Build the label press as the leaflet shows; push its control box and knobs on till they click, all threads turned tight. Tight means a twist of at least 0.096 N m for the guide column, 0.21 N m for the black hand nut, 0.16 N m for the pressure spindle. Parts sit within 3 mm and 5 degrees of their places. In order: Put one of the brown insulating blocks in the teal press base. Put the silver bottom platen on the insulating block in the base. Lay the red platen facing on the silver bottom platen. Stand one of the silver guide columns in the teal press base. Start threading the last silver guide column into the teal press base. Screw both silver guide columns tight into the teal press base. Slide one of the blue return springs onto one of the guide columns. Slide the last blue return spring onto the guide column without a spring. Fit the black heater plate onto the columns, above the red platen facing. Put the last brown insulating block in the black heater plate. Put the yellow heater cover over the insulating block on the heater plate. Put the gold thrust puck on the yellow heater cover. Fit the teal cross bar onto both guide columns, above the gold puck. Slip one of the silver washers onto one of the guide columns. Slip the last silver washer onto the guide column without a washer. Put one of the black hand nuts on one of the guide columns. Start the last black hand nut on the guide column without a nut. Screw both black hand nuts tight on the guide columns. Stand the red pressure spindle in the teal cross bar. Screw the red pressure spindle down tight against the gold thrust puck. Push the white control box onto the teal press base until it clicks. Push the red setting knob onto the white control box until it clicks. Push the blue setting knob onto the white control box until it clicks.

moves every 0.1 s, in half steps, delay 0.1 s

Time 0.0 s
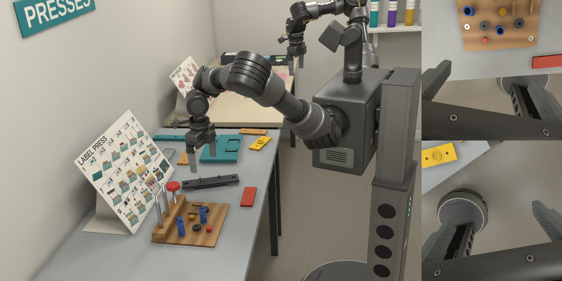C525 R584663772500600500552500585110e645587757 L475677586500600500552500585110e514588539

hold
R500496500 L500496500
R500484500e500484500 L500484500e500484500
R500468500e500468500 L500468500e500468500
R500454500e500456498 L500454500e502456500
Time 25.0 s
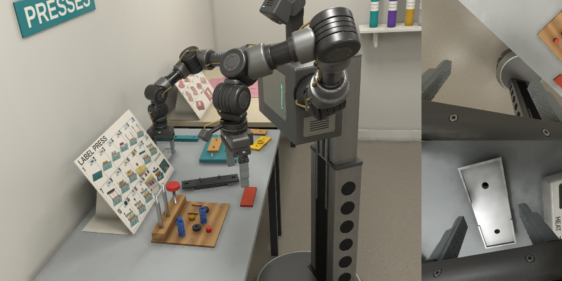C525 R420737734500600500404500527074e464635761 L501650515500600500474500597110e562561511

R500530500
R502522502
R500510500
hold
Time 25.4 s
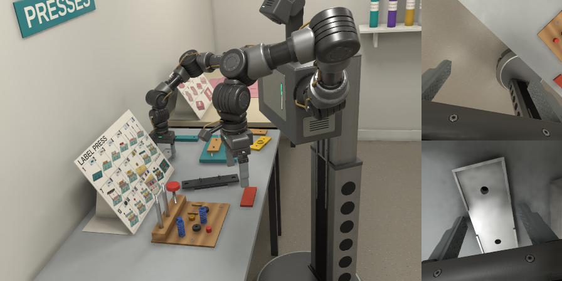C525 R420743734500600500404500527074e464638760 L501650515500600500474500597110e562561511

R500500500
hold
R500500500500500500460
R500500500500500500460
R500500500500500500460
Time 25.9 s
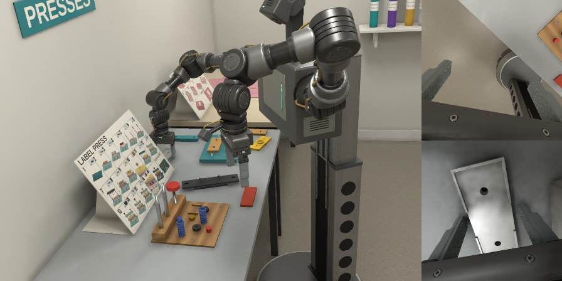C525 R420743734500600500404500527069e464639760 L501650515500600500474500597110e562561511

R500500500500500500460
R500500500500500500490
R500500500500500500490
R500500500500500500490
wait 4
R500488500
R504474500
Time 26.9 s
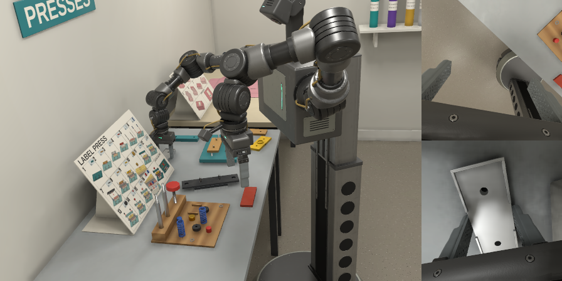C525 R420743734500600500404500527055e463639760 L501650515500600500474500597110e562561511

R516456501e512468521
R538444505
R571450512500496500500
R601466517500494500500
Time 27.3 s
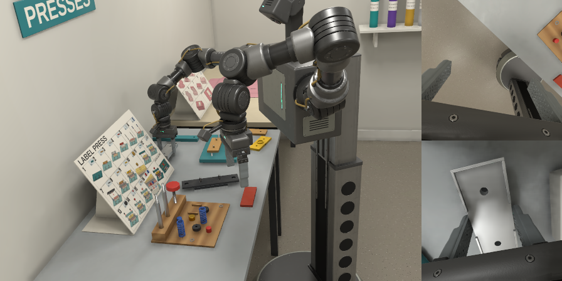C525 R423736735500600500404500527055e466633764 L501650515500600500474500597110e562561511

R617476518500494500500
R621478520500494498500
R619476518498494498500
R619476518498494498500
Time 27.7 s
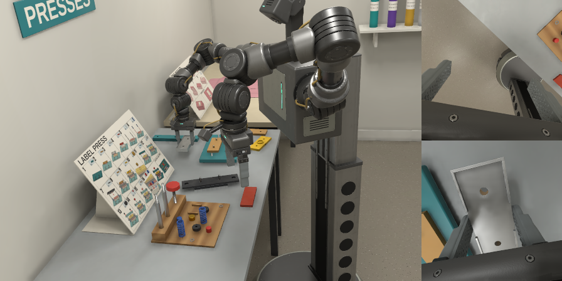C525 R449729739499600500402499522055e480631779 L501650516500600500474500597110e562561511

R617478516500494500500
R613482518500494500500
R597492514
R575506512500498498500
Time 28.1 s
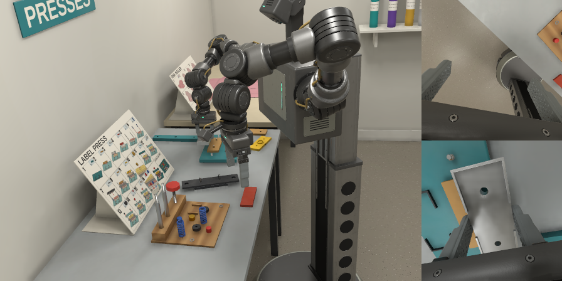C525 R470725742499600500402499518055e497630790 L501650515500600500474500597110e562561511

R542518508500498498500
R516522503
R502514500
hold
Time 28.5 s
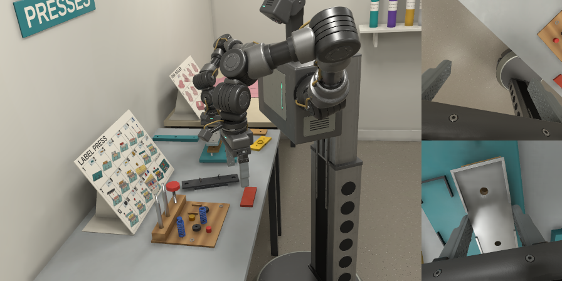C525 R481729744500600500401500517055e504631793 L501650515500600500474500597110e562561511

R500498500
hold
hold
R500502498
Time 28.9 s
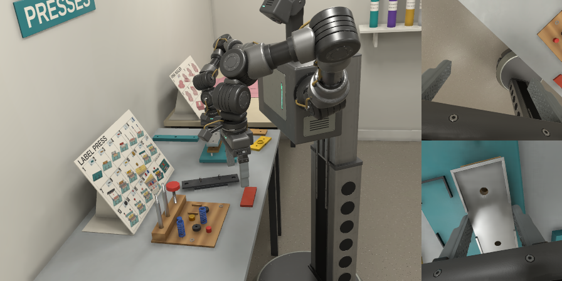C525 R481729744500600500401500517055e504631793 L501650515500600500474500597110e562561511

R498506498
R500508498
R500508498
R502508500
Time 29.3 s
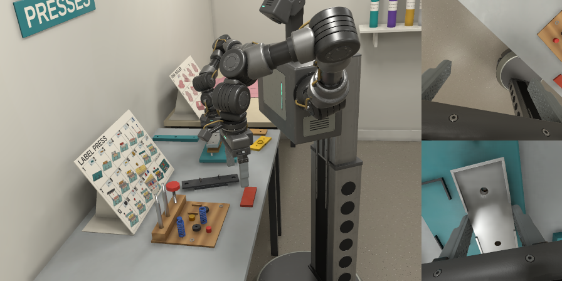C525 R481731744500600500401500517055e503631792 L501650515500600500475500597110e562561511

R500508500
R500508500
R500508500
R500508500
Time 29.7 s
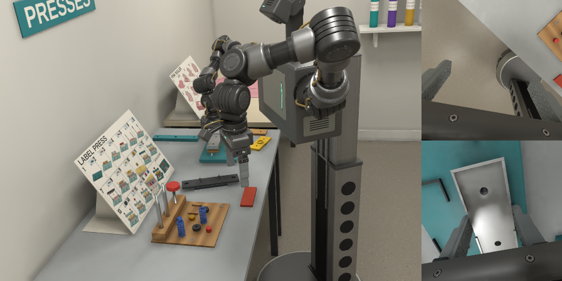C525 R481733744500600500401500517055e502632792 L501650515500600500474500597110e562561511

R500506498
R500504498
hold
hold
R500498500
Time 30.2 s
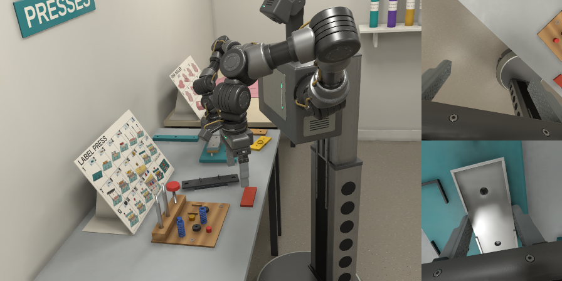C525 R481734744500600500401500517055e501632792 L501650515500600500475500597110e562561511

hold
hold
hold
R500500500500500500512
hold
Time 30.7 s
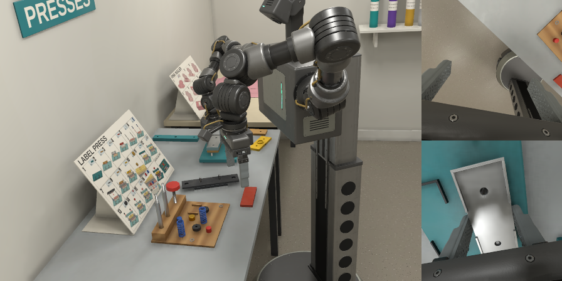C525 R481734744500600500401500517055e501632792 L501650515500600500474500597110e562561511

hold
hold
R500496500
R502484500
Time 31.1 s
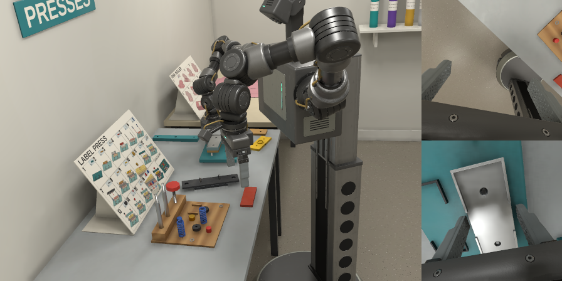C525 R480734744500600500401500517067e501632792 L501650515500600500474500597110e562561511

R501468492
R500450478
R500448452
R497468413
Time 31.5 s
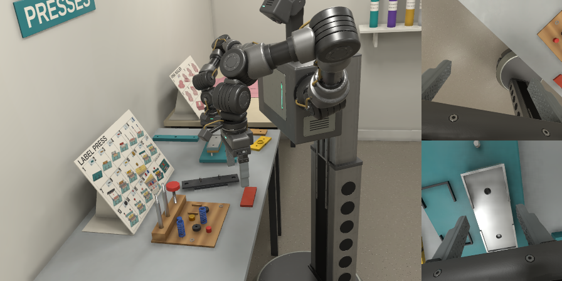C525 R481726741499600500401500517067e502631792 L501650516500600500474500597110e562561511

R496490383
R495500369500502498500e344508382
R497502369e348494358
R497500369500502500500e360484335
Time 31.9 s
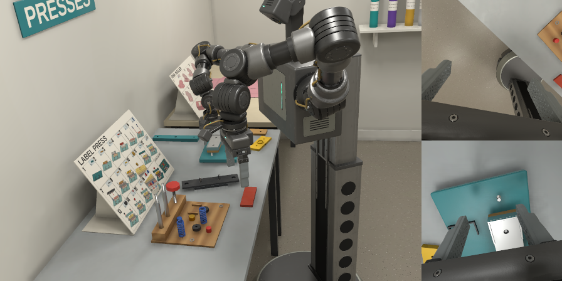C525 R480724717500600500402500518067e478633776 L501650516500600500474500597110e562561511

R505500372500502500500e382486327
R513500373500502500500e409498320
R523502372500502500500e428498311
R535506373e449492301
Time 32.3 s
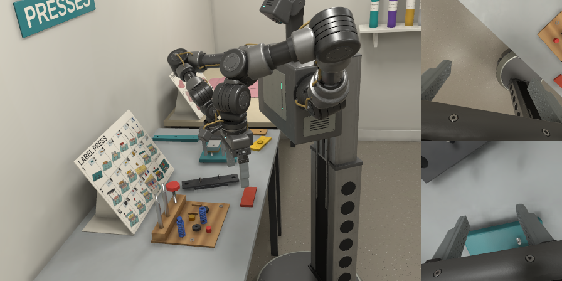C525 R481724690500600500402499519067e452631740 L501650515500600500474500597110e562561511

R545508377e470496307
R558510385500502500500
R568510389
R570512390498502500500
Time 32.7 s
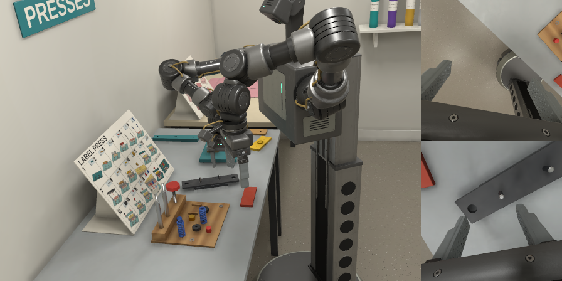C525 R490726668499600501402499520067e445631699 L501650515500600500474500597110e562561511

R570510392e541508347
R570512392e551502356
R563516401500502500500e554510380
R551526422e547528418
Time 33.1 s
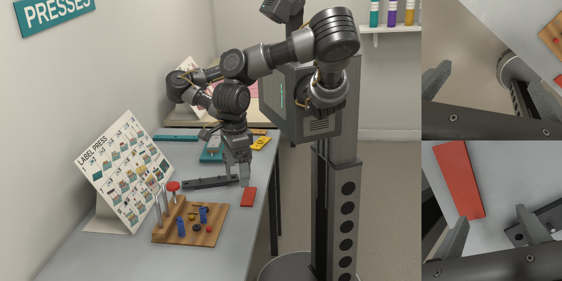C525 R506729642499600500402499521067e454633666 L501650515500600500475500597110e562561511

R534534451e532534453
R516536479
R502528496
R498514500
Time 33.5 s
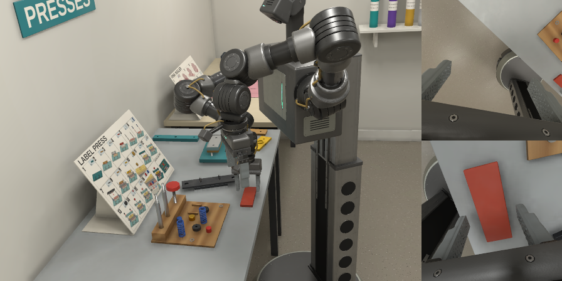C525 R512736633499600501402499522067e462640653 L501650515500600500474500597110e562561511

hold
hold
hold
R502506502
